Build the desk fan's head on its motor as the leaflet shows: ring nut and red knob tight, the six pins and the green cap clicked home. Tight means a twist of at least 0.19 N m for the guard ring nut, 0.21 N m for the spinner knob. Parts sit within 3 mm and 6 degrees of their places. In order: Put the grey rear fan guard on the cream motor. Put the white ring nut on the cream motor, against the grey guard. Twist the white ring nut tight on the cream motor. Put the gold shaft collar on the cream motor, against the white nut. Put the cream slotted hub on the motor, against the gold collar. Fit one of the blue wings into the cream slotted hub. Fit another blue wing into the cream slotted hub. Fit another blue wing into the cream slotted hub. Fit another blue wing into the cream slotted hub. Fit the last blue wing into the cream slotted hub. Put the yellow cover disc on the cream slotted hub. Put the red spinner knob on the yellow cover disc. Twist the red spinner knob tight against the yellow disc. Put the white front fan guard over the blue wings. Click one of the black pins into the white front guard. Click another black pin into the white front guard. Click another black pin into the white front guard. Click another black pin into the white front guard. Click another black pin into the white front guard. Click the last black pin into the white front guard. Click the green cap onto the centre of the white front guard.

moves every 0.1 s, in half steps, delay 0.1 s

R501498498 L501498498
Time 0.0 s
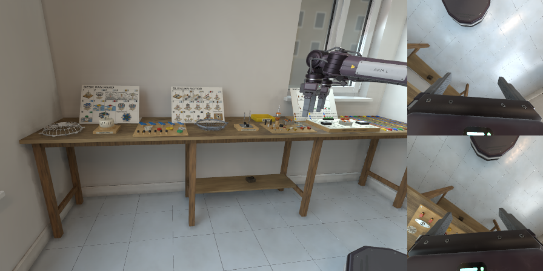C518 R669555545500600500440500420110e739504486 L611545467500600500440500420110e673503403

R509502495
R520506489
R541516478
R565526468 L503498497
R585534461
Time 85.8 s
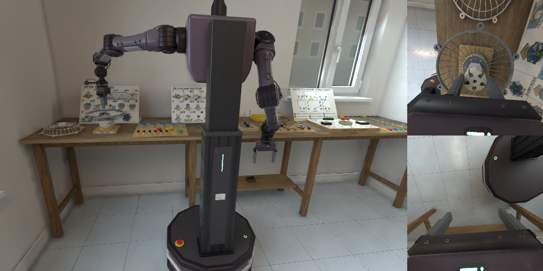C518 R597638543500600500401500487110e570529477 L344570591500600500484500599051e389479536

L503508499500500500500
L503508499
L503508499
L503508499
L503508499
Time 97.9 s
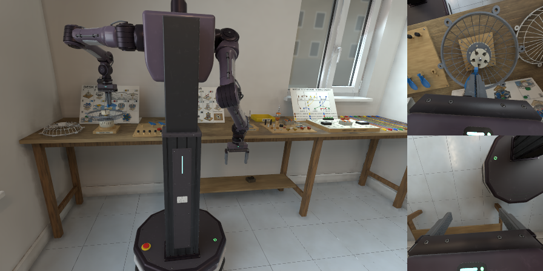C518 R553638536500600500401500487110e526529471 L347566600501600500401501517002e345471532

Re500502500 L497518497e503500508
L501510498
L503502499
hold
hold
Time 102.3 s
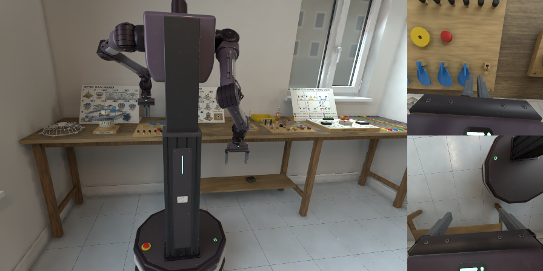C518 R553638537500600500401500487110e526529471 L408590614500600495401500490009e370485564

L520522504500498500500
L506516500
L501508498
hold
hold
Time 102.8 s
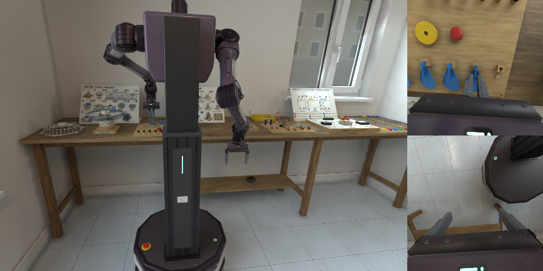C518 R553638537500600500401500487110e526529471 L414595615500600495401500487009e375489567

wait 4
L499498497
hold
hold
hold
L500508500
L500516500
L501520498
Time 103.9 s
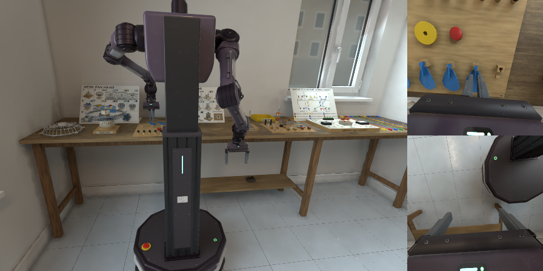C518 R553638537500600500401500487110e526529471 L413596615500600495401500487009e375489567

L499518497
L499512497
L499508497
hold
L501500498
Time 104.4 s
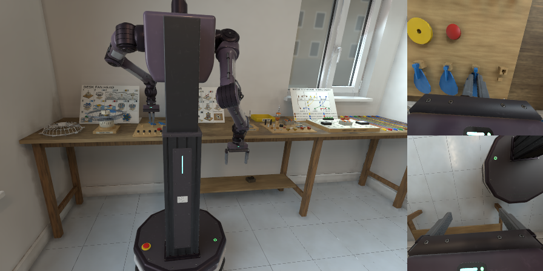C518 R553638537500600500401500487110e526529471 L413600615500600495401500487009e377492567

hold
hold
L501498498500500500491
hold
hold
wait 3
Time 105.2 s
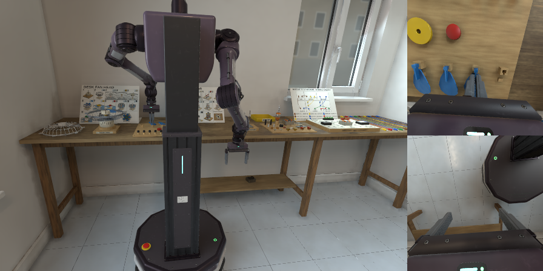C518 R553638537500600500401500487110e526529471 L413601615500600495401500487003e377492568

hold
hold
L501490498
L501480498
L499466497
L497456497
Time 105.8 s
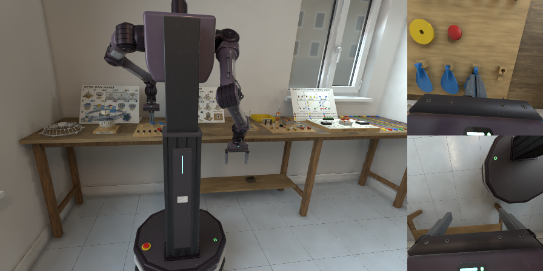C518 R553638537500600500401500487110e526529471 L413598615500600495401500487002e376491567

L492456499501498498500e484472496
L483460495500494500500
L460456488502486501500
L437450480502478501500
L417444477500472500500
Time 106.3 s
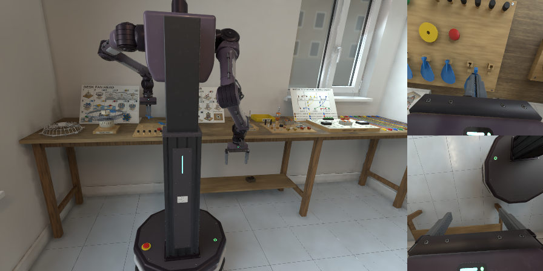C518 R553638537500600500401500487110e526529471 L407586613501600496402500480002e369484564

L407438475500468500500
L403436473502464501500
L401440472502464501500e448470431
L397454471502464501500e457474437
L394468469501462503500
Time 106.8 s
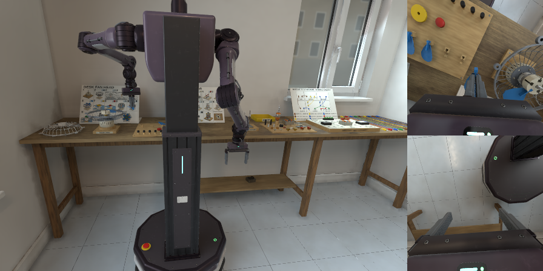C518 R553638537500600500401500487110e526529471 L380570607502600498414501450002e353477547

L390476468501460503500
L387482471502460501500
L387488469501460503500
L394492469501462503500
L408498475501466503500
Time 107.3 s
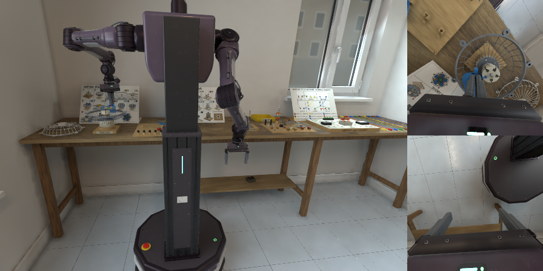C518 R553638536500600500401500487110e526529471 L350565599501600500438500421002e345475530

L430506480501474503500
L458516487499484502500e501496498
L483522493e501502507
L498518499e501506507
L501510498502500501500e499504502
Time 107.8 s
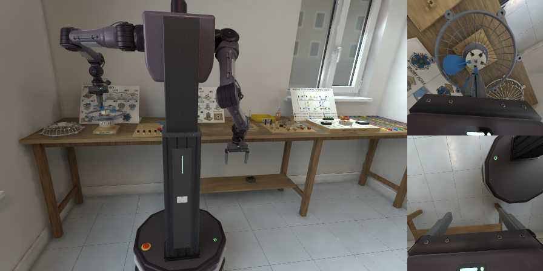C518 R553638537500600500401500487110e526529471 L336569595500600499452500412002e344475527

L503502499
hold
hold
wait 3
L503496499
L504496500
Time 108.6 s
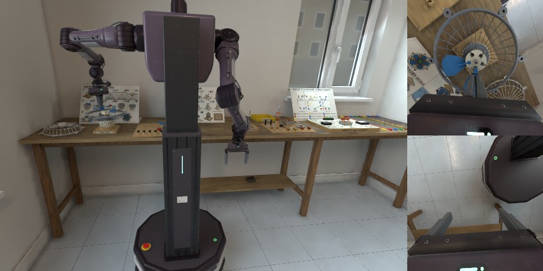C518 R553638537500600500401500487110e526529471 L336570595500600500452500412002e344475526

hold
hold
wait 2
L503502499
L503504499500502500500
L501504498
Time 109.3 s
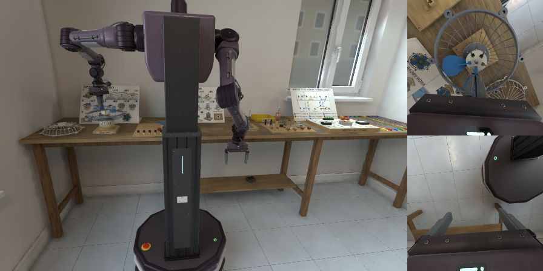C518 R553638536500600500401500487110e526529471 L336571595500600500452500412002e344475527

L501504498
L503504497
L503506497
L501508498
L501510498
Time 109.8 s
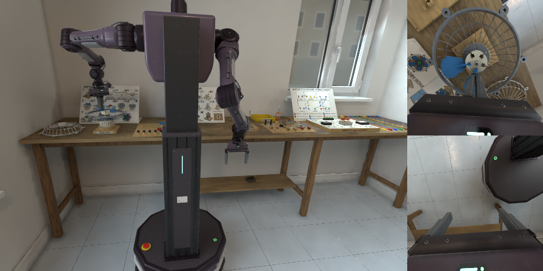C518 R553638536500600500401500487110e526529471 L336572595500600500452500413002e344476527

L503510497500498500500
L503508497
L503506499
L503504499
hold
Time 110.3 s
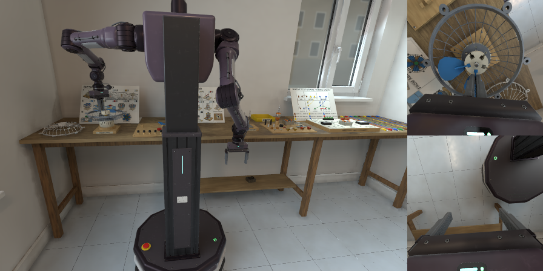C518 R553638536500600500401500487110e526529471 L336575595500600500452500412002e344477528

L501498498
hold
hold
hold
L503498499499500502515
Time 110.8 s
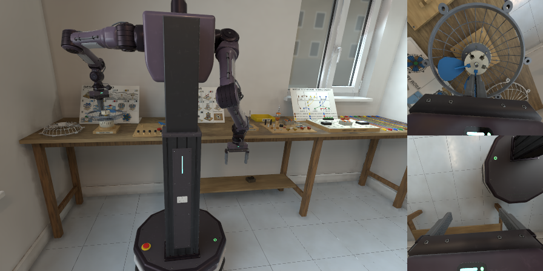C518 R553638536500600500401500487110e526529471 L336576595500600500452500412002e344477528

L503498499499500502507
hold
hold
hold
hold
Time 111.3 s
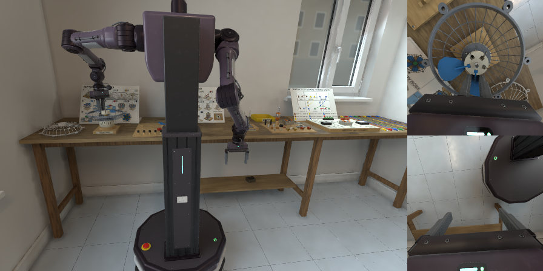C518 R553638537500600500401500487110e526529471 L336576595500600500452500412017e344477528

hold
hold
L501490498
L501478498
L509468499
L521462502500504500500
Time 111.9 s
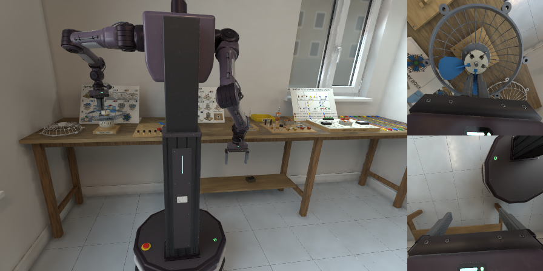C518 R553638537500600500401500487110e526529471 L336574595500600500452500412009e344477528

L538470507500510500500
L556484512500516500500
L576500516499522497500
L597510521499528497500
L611516524498532499500e518500546
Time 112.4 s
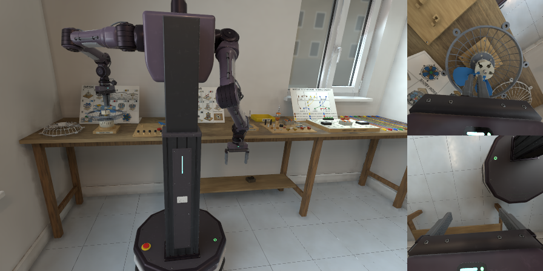C518 R553638536500600500401500487110e526529471 L348569598501600500442500418009e344476529

L615518526498532499500
L617522526499532497500
L615528526499532497500
L614532523500532500500
L611534524500532500500e549516570
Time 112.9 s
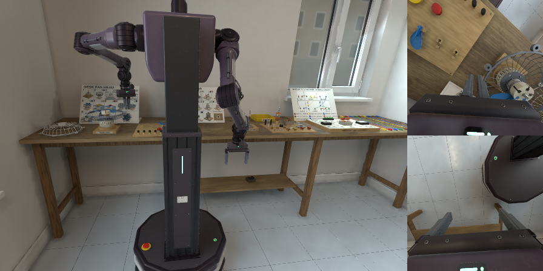C518 R553638537500600500401500487110e526529471 L379575605502600498420500439009e351478544

L611536524499532497500e557516571
L610536526498532499500e565522568
L611536524500532500500e572524566
L609536523500532500500e577522560
L599532521498528499500
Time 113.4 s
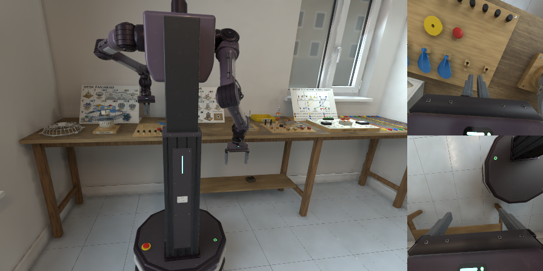C518 R553638537500600500401500487110e526529471 L409585612501600496406500466009e368484563

L586526518498524499500
L564524513501518498500
L538522507501512498500
L518518503
L506514500
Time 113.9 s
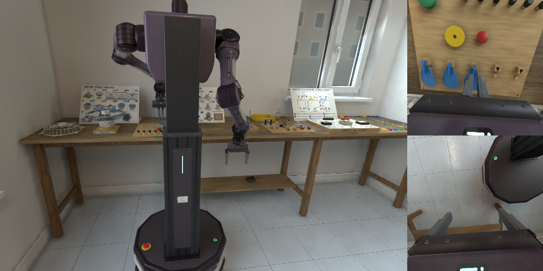C518 R554638537500600500401500487110e526529471 L430594617501600495401500487009e386490573

L501508498
hold
hold
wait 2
L498500499
L496500498
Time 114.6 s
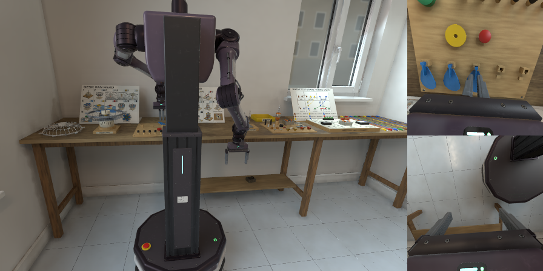C518 R553638537500600500401500487110e526529471 L431595617501600495401500487009e386491573

hold
hold
hold
L501506498500502500500
L499516497
L499520497
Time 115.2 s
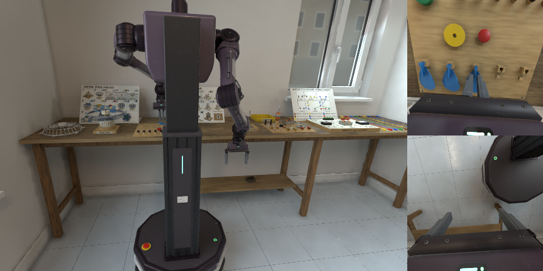C518 R553638537500600500401500487110e526529471 L430597617501600495401500487009e387492573

L499518497
L501512498
L501506498
L501502498
hold
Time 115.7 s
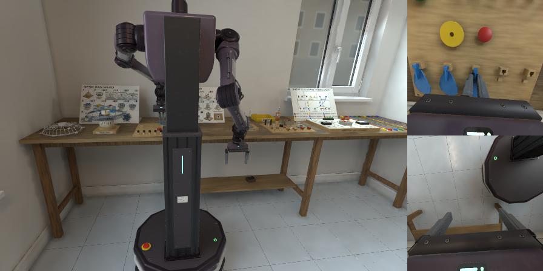C518 R553638537500600500401500487110e526529471 L430600617501600495401500488009e388493573

hold
L499498497502500501491
hold
L500498500500500500500
hold
hold
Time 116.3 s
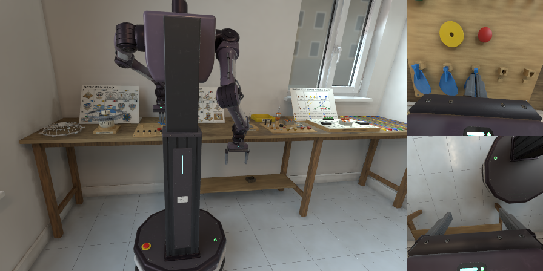C518 R553638536500600500401500487110e526529471 L430600617501600495401500488003e388493573

hold
L498490499
L498478499
L498464499e490476503
L497454497e490470504
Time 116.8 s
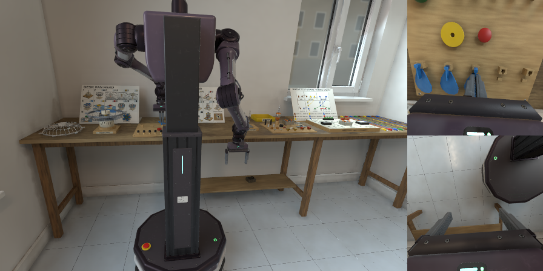C518 R553638537500600500401500487110e526529471 L430597617501600495401500487002e386491573

L490458494500506500500
L479464489500514500500
L453466483500526500500
L428464475502542501500
L405458468502554501500
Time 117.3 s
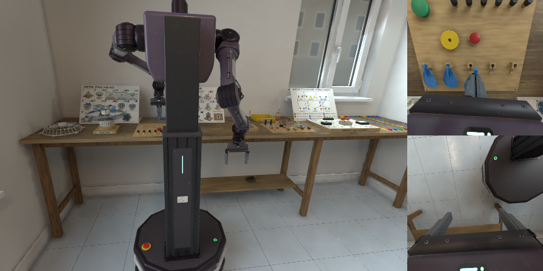C518 R554638537500600500401500487110e526529471 L425588616500600496400500499002e380485571

L392452462500560500500e421450444
L390450462501564498500e424450437
L392450462501564498500e431454431
L394450463500562500500e439462427
L400456465502560501500e448468427
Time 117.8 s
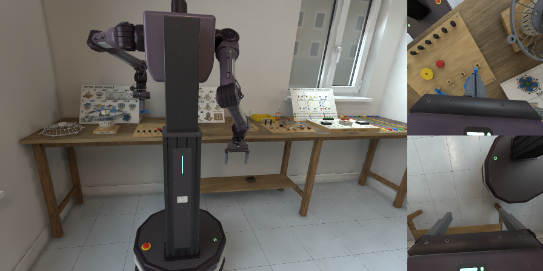C518 R553638536500600500401500487110e526529471 L396575606499600498415500552002e359472555

L413466469502552501500
L424476473500546500500
L419484471500550500500
L407490468501556498500
L410494467501552498500
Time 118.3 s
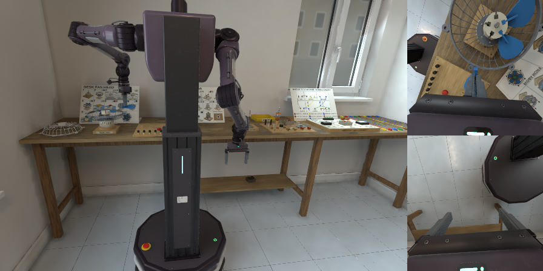C518 R553638536500600500401500487110e527529471 L372567598499600499451500587002e347467537

L423496471500546500500
L449506481502532501500
L472516489500520500500
L489516495
L498510499
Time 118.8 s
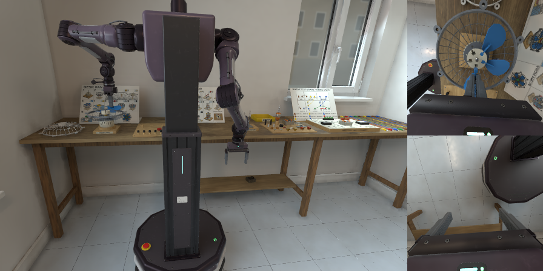C518 R553638536500600500401500487110e527529471 L354568592501600500485500599002e344468526

L501504498
hold
hold
hold
hold
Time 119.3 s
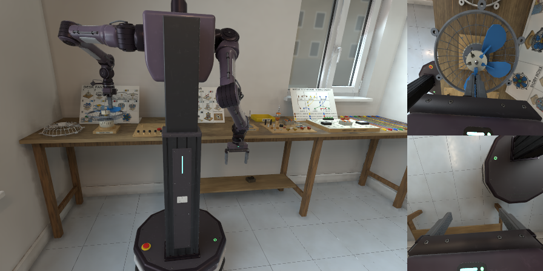C518 R553638537500600500401500487110e527529471 L353570592501600500486500599002e344469526

hold
L504498500
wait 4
L503502499
L501504498500498500500
L501504498
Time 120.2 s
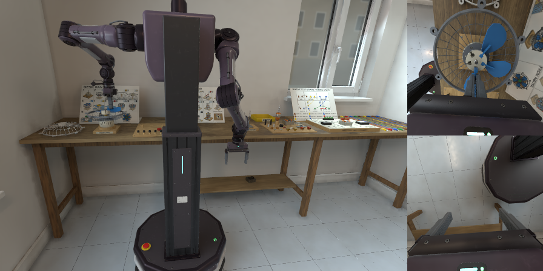C518 R553638536500600500401500487110e527529471 L353571592501600500486500599002e344469527

L503502499
L503504499
L503506499
L503508499
L503510497502502501500
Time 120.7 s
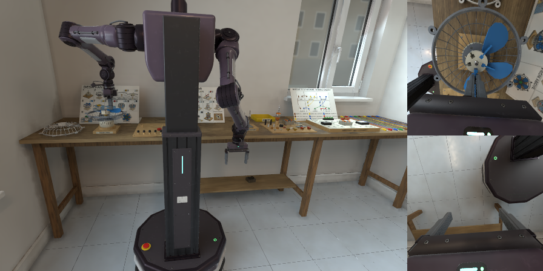C518 R553638536500600500401500487110e527529471 L353573592501600500485500599002e344469528

L503510497
L503508497
L503508499
L503504499500502500500
L503500499
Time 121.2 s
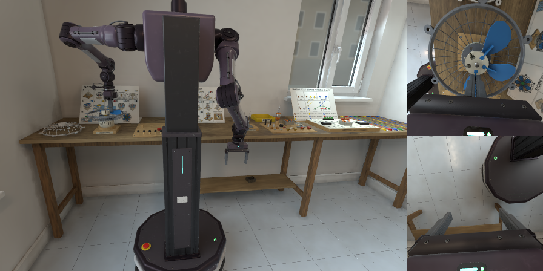C518 R553638536500600500401500487110e527529471 L353575592500600500486500599002e344470528

L503500499500500500500
hold
hold
L503500499500500500514
L503500499500500500507
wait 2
L503490499
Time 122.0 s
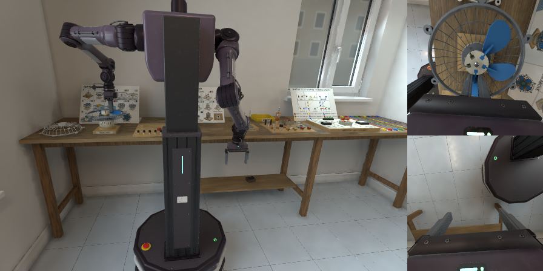C518 R553638537500600500401500487110e527529471 L354576592500600500487500599016e344470529

L505478498500498500500
L522474505500490500500
L547482513500478500500
L574494520499466502500
L599502528499454502500
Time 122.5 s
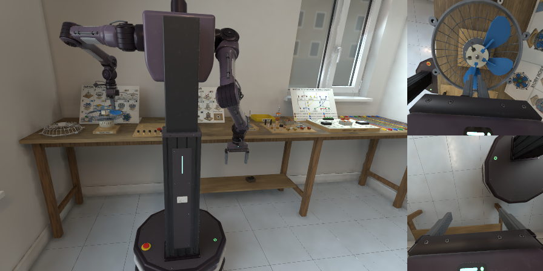C518 R553638536500600500401500487110e527529471 L358572594500600500478500598009e345469529

L613510531499448502500
L614518532499446502500e538512576
L614524532499444502500e548516583
L614526532499444502500e556524584
L616530533500444500500e564530580
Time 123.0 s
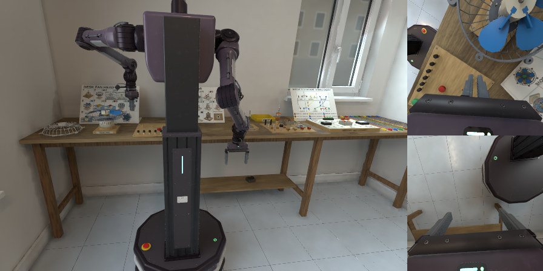C518 R553638537500600500401500487110e526530471 L387576602498600499436500577009e354472548

L617532531500444500500
L615530530500446500500
L614530532498446499500
L612528533498446499500
L613528531500446500500e593538547
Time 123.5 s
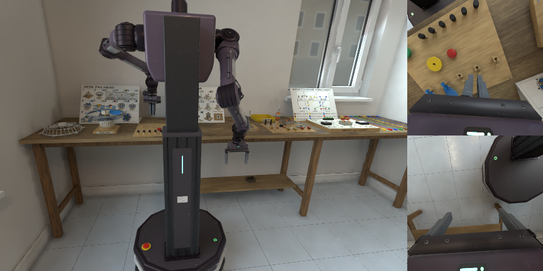C518 R553638537500600500401500487110e526529471 L419585612499600496406500534009e373483567

L603526527500450500500e591532537
L588522523500458500500
L564520518500468500500
L541520510500480500500
L519518506500490500500
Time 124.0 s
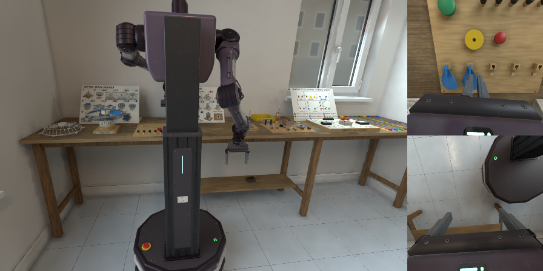C518 R554638537500600500401500487110e526529471 L445592619500600495400500492009e396492576

L506514500
L501508498
hold
hold
hold
